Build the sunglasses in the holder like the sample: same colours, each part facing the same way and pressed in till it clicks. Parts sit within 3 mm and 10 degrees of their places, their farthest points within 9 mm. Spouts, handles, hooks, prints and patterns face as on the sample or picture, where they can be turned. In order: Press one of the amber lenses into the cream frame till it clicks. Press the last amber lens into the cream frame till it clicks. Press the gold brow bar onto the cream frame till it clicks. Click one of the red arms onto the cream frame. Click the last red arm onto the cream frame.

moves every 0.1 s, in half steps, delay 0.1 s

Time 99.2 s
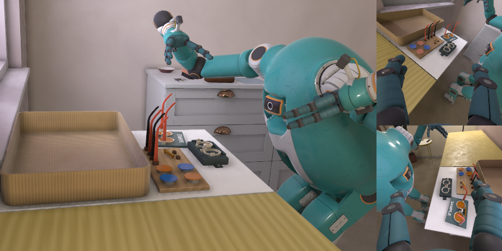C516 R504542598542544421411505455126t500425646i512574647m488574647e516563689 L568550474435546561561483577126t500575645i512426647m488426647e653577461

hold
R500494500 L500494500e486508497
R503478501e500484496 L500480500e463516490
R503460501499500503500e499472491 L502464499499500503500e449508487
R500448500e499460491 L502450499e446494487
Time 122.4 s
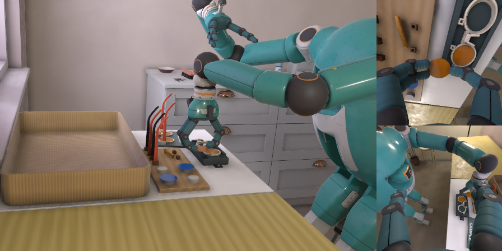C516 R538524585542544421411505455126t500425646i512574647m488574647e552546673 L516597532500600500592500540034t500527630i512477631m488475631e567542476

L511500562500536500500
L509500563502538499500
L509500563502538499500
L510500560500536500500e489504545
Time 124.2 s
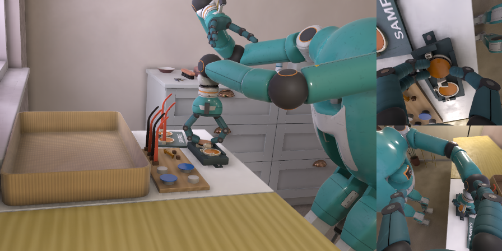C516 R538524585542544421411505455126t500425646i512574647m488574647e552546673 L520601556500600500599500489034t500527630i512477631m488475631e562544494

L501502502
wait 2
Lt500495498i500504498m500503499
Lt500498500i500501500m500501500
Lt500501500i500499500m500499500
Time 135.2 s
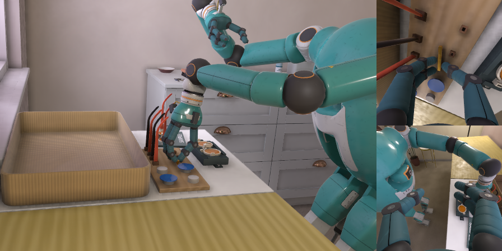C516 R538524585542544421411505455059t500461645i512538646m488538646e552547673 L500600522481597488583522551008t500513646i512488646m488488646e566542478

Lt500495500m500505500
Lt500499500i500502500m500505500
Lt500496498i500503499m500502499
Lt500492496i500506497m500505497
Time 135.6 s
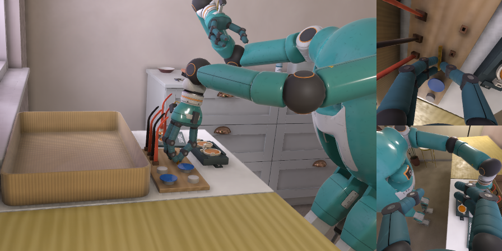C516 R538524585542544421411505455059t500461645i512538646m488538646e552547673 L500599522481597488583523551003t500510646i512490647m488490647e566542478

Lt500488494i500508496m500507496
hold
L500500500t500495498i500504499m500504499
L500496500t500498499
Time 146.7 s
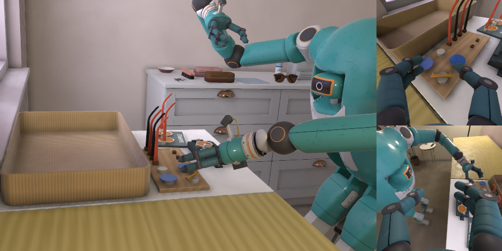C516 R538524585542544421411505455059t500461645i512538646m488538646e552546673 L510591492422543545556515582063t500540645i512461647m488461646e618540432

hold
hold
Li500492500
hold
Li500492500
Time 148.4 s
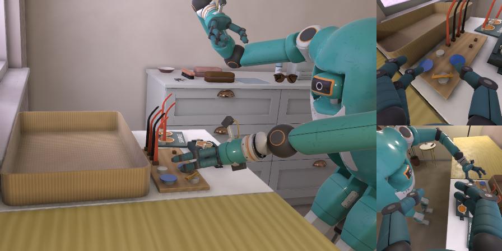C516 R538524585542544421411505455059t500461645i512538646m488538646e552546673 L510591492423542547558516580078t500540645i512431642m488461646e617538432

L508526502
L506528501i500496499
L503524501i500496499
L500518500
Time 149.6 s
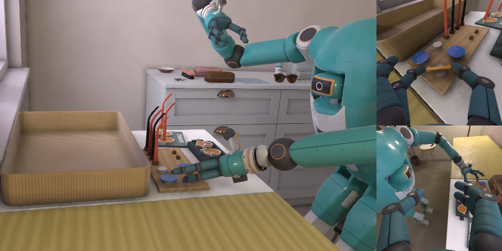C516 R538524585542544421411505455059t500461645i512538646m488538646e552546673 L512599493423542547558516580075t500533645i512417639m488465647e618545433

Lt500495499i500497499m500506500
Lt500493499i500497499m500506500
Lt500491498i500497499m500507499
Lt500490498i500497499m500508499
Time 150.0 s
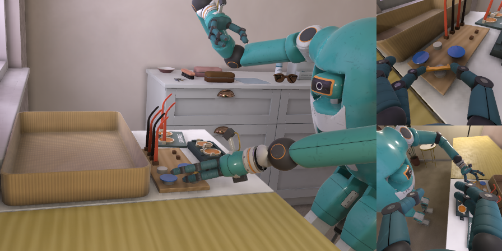C516 R538524585542544421411505455059t500461645i512538646m488538646e552546673 L512598493423542547558516580074t500530645i512413638m488466647e618545433

Li500497499
Li500497499m500508499
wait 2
L500494500
L500488500
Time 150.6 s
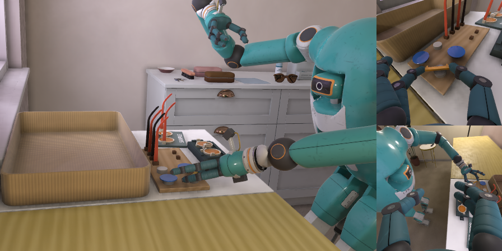C516 R538524585542544421411505455059t500461645i512538646m488538646e552546673 L512598493423542547558516580075t500528645i512409636m488464647e618545433

L500480500500498500500
L501476502499498498500
L504476509499496491500
L504480521497494485500e487482499
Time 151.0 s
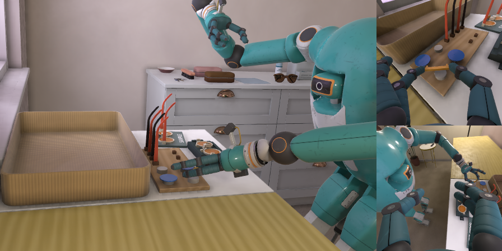C516 R538524585542544421411505455059t500461645i512538646m488538646e552546673 L512595493422543546557516581074t500527645i512409636m488464647e619543432

L503488531497490476500
L505494537497488469500
L505494542496486467500
L505498542496486467500
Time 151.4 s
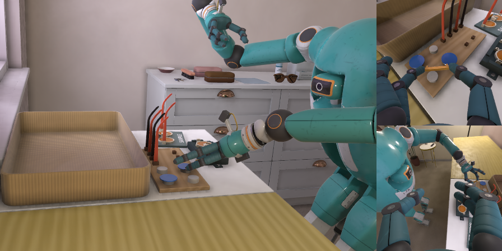C516 R538524585542544421411505455059t500461645i512538646m488538646e552547673 L513592500429559539553507585074t500527645i512409636m488464647e612540434

L507498541496486467500
L507498541496486467500
L505498542496486467500
L504498540497486466500
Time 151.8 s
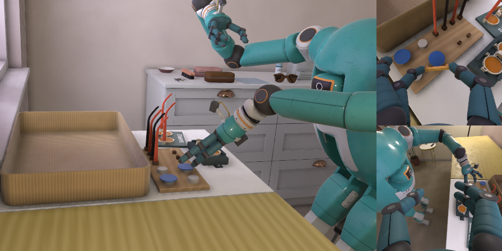C516 R538524585542544421411505455059t500461645i512538646m488538646e552547673 L515592507440574531545499589074t500527645i512409636m488464647e603540438

L504498540497486466500
L505498542496486467500
L505498542496488467500
L504498540496488467500
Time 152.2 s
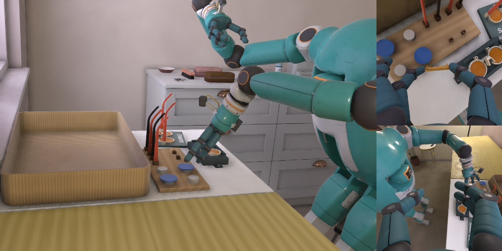C516 R538524585542544421411505455059t500461645i512538646m488538646e552547673 L516592516458588523534492594074t500527645i512409636m488464647e590539446

L504498540496486467500
L505498542496486467500
L504498540496486467500
L503498541496486467500
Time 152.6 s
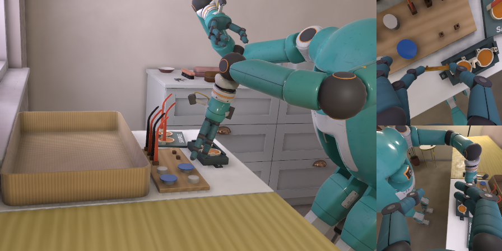C516 R538524585542544421411505455059t500461645i512538646m488538646e552547673 L518592525480597516522488597074t500527645i512409636m488464647e578538458

L501498542496486467500
L498498542496488467500
L496498543496488467500
L495498544497486469500
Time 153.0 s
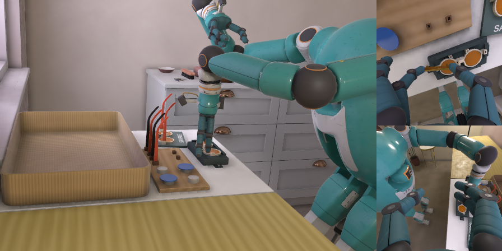C516 R538524585542544421411505455059t500461645i512538646m488538646e552547673 L519591534503599512509488599074t500527645i512409636m488464647e568536472

L494500542497486469500
L492504539497488469500
L488512534495488470500
L487516527494488473500
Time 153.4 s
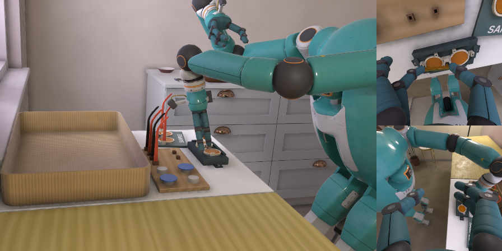C516 R538524585542544421411505455059t500461645i512538646m488538646e552547673 L518591543526596510496491599074t500527645i512409636m488464647e561536490

L490514518497492481500
L494510509499494487500
L497506502
hold
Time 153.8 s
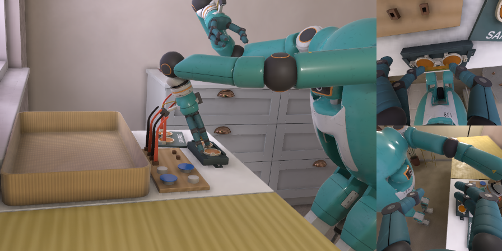C516 R538524585542544421411505455059t500461645i512538646m488538646e552547673 L516594547541591510488495599074t500527645i512409636m488464647e559535508

hold
hold
hold
L497502499
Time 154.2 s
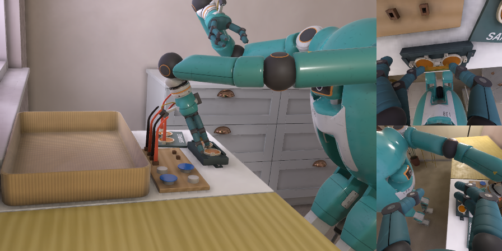C516 R538524585542544421411505455059t500461645i512538646m488538646e552547673 L516594547541591510488495599074t500527645i512409636m488464647e559535509

L493506497
L489508498
L489510498
L492508498
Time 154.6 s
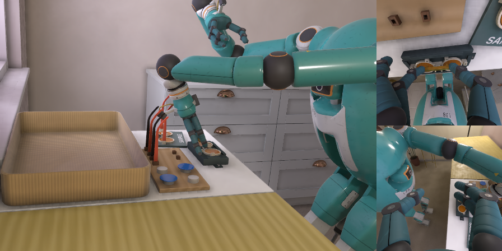C516 R538524585542544421411505455059t500461645i512538646m488538646e552547673 L514596547541591510487495599074t500527645i512409636m488464647e559535512

L493506497
hold
hold
hold
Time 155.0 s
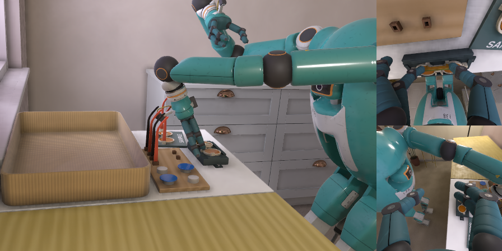C516 R538524585542544421411505455059t500461645i512538646m488538646e552547673 L513597546541591510488495599074t500527645i512409636m488464647e559535516

hold
L498500501
L497502499
L498504501
L500506500
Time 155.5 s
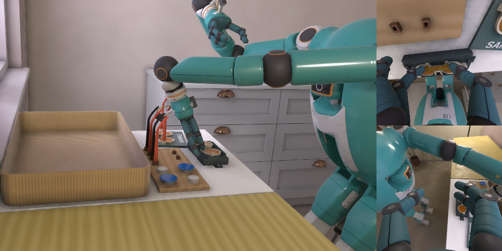C516 R538524585542544421411505455059t500461645i512538646m488538646e552547673 L513597546541591510488495599074t500527645i512409636m488464647e559535517

L500506500
hold
L500502500
hold
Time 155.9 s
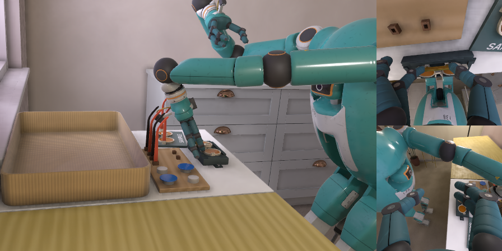C516 R538524585542544421411505455059t500461645i512538646m488538646e552547673 L513598546541591510488495599074t500527645i512409636m488464647e559535518

hold
Lt500508500i500496498m500494500
Lt500509501m500492500
Lt500510501m500492500
Li500496497m500497500
Lt500500499m500501500
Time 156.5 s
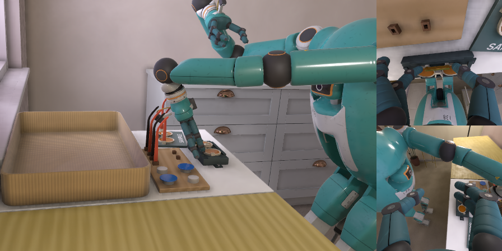C516 R538524585542544421411505455059t500461645i512538646m488538646e552547673 L513598546541591510488495599087t500535645i512405634m488458647e559535518

Li500497498m500505500
Lt500497500i500498499m500507500
Lt500497500i500498499m500504500
Li500498498m500500499
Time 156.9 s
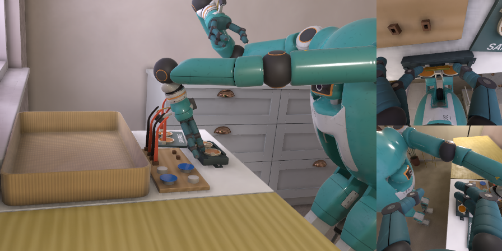C516 R538524585542544421411505455059t500461645i512538646m488538646e552547673 L513598546541591510488495599087t500535645i512401632m488461647e559535518

Lt500499499i500497497m500497499
Li500497498
Li500499500
Lt500517501i500530517m500499500
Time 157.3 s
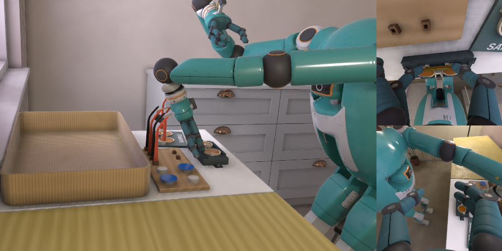C516 R538524585542544421411505455059t500461645i512538646m488538646e552547673 L513598546541591510488495599088t500533644i512397628m488460647e559535518

L500494500t500508501i500541518m500501500
L503488501
L510480501501504502500t500500501i500520503
L515476497502508503500t500502501i500514501
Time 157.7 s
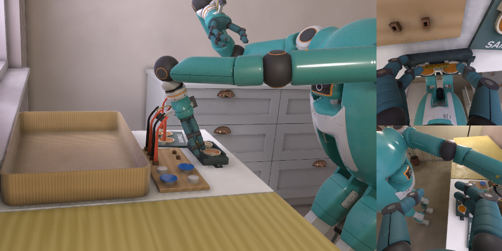C516 R538524585542544421411505455059t500461645i512538646m488538646e552547673 L513596547541591509488495599078t500542645i512435646m488460647e559535516

L522480493503516505500t500501500i500513500
L528488492504526507500t500498500i500513500
L523490492505530508500t500502500i500512500
L510486494505532508500t500499500i500512500
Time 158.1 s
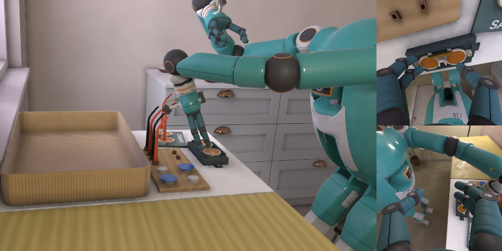C516 R538524585542544421411505455059t500461645i512538646m488538646e552547673 L518593545538592506504492600071t500543646i512450646m488460647e559535503

L500482496505534508500t500498500i500501501m500502500
L493480497505534511500t500493499i500501500m500505499
L489480498505534511500t500499500i500501500m500501500
L492484498506534510500t500496500i500507500m500502500
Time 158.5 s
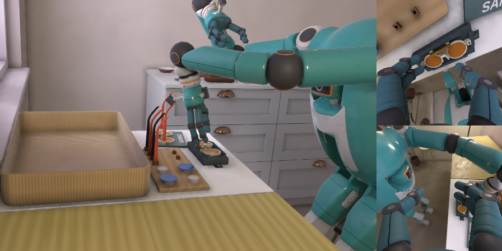C516 R538524585542544421411505455059t500461645i512538646m488538646e552547673 L518589544531595501529490595063t500540645i512456647m488463646e559533498

L498490501506534510500t500502500i500504500m500497500
L503496505505534511500m500497500
L509502506505534511500
L513506509505534511500
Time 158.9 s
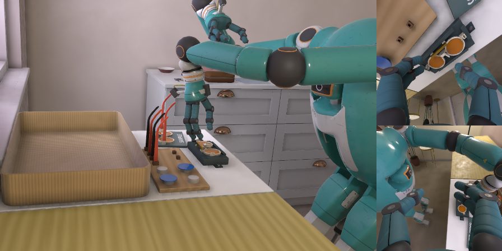C516 R538524585542544421411505455059t500461645i512538646m488538646e552547673 L518587545523597497554490583063t500541645i512460647m488461646e559531496

L514508507506534510500
L514508507506534510500
L514508507505534511500
L514508507504534509500
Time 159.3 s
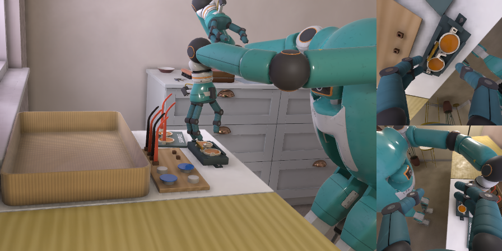C516 R538524585542544421411505455059t500461645i512538646m488538646e552547673 L521589546514599497575492566064t500541645i512460647m488460646e560532491

L515510509504536509500
L514508507506534510500
L513508506506532510500
L513506506505532508500
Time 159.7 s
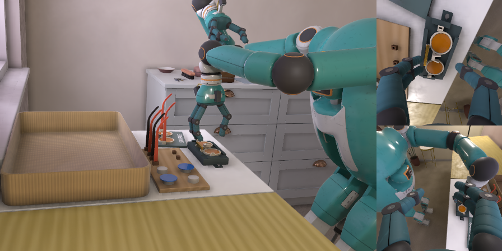C516 R538524585542544421411505455059t500461645i512538646m488538646e552547673 L524590548505600498590496544064t500541645i512460647m488460646e561533487

L509506506503524508500
L505504504503514505500
L504502502501508502500
hold
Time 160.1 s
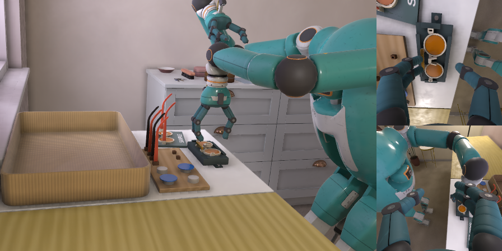C516 R538524585542544421411505455059t500461645i512538646m488538646e552547673 L525592549500600500596500529064t500541645i512460647m488460646e562534484

L500500500500500500500
hold
L500502500
L500508500
L500516500
L502522499
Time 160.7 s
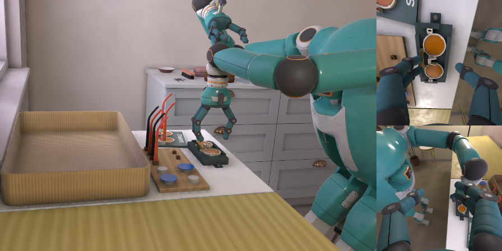C516 R538524585542544421411505455059t500461645i512538646m488538646e552547673 L526593549500600500596500528064t500541645i512460647m488460646e563535484

L502522499
L501522502
L501528502
L503532501i500499501m500499501
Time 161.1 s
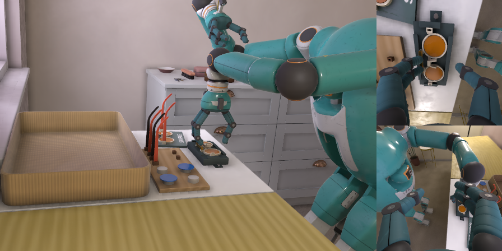C516 R538524585542544421411505455059t500461645i512538646m488538646e552547673 L525595549499600500596501528064t500541645i512461646m488461646e563536484

L503534501
L503534501i500498502
Lm500498502
L504520502i500497503m500497503
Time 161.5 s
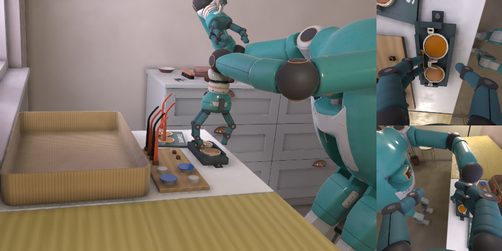C516 R538524585542544421411505455059t500461645i512538646m488538646e552547673 L525596549496600499596504529063t500541645i512462645m488461645e563536484

L504506502
L503490501i500497503
L500476500
L500476500i500499500
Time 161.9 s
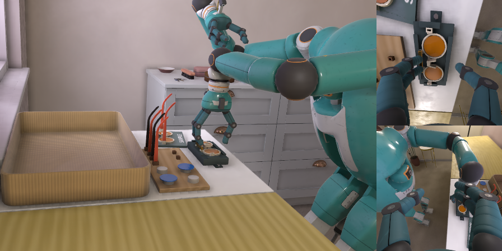C516 R538525585542544421411505455059t500461645i512538646m488538646e552547673 L526595549498600499596502528065t500541645i512459648m488459648e563535484

Li500501499m500501499
Li500502498m500502499
hold
Rt500504500i500496500m500496500 L500498500
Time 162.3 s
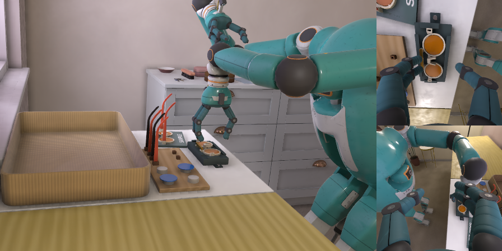C516 R538524585542544421411505455059t500461645i512538646m488538646e552547673 L526592549500600500596500528065t500541645i512459647m488459647e563534484

Rt500512500i500488500m500488500 L499488498
Rt500512500i500488500m500488500 L499474491
R496504498500504500500t500512500i500488500m500488500 L499458469500500504500
R494506494500508500500t500512500i500488500m500488500 L498450444498500508500
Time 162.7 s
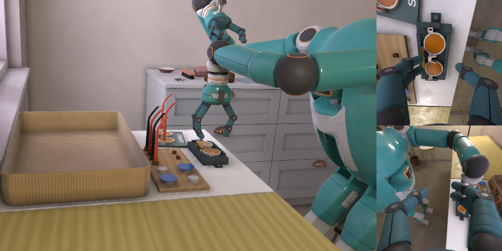C516 R538524585542544421411505455042t500470646i512529647m488529647e552547673 L526589548500600500596500528064t500541645i512460646m488460647e563532483

R490510492499512503500t500506500i500495500m500495500 L497450421498500511500
R485516488500518504500t500509497i500493498m500493498 L498456408499500513500
R479522485500526504500t500503500i500497500m500497500 L497458402499500513500
R474526481499532506500t500507498i500495499m500495499 L496458401499500513500
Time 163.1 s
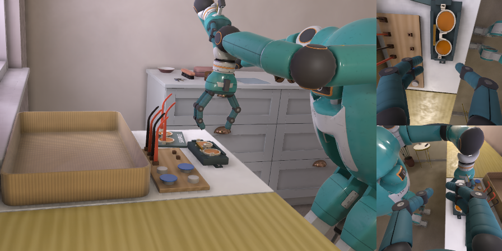C516 R535527583534545417407503464022t500480645i512520646m488520646e554547675 L525578532492600499596508528064t500541645i512460646m488460647e568526469

R473530480499534506500t500517493i500487495m500487495 L497458402499500513500
R474530478500536507500t500501500i500499500m500499500 L497458402496500512500
R472530478500536507500t500508497i500493498m500493498 L498460404496500512500
R472530478499536506500t500491504i500504503m500504503 L498462411498500511500
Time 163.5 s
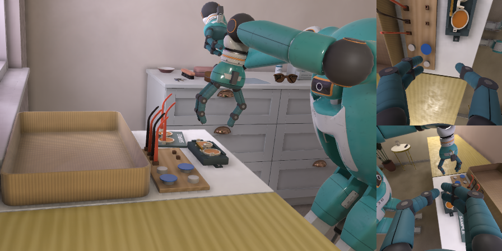C516 R529533578510546411401499488001t500493641i512511643m488511643e559549679 L524569511482598498594518528064t500541645i512460646m488460647e580520453

R472530478499536506500t500501500i500499500m500499500 L499472432498500508500
R472532475499536506500t500492503i500504502m500504502 L498482456499500506500
R472534475498536504500t500495502 L499492479
R473536472498536504500 L498498494
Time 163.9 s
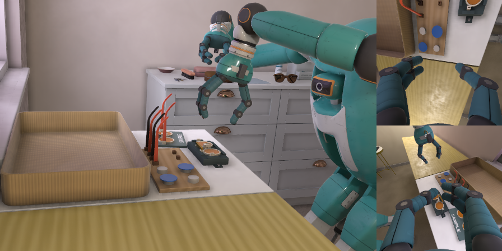C516 R522539573484545412401494515007t500489643i512512645m488512645e562549683 L523562495475597497593525527064t500541645i512460646m488460647e590517445

R473538470495536503500
R473538465492534503500
R473538465494536502500
R473538465494536502500
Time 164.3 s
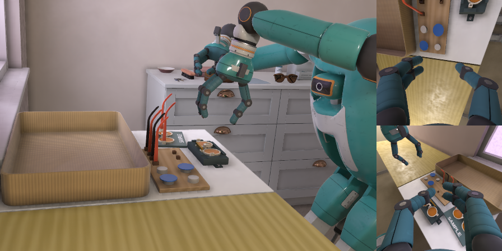C516 R515548566458540419410494544014t500484645i512515646m488515646e560557676 L523562495475597497593525528064t500541645i512460646m488460647e590517445

R473538465492536503500
R473540465492536503500
R473540462492536503500
R475540461493536504500
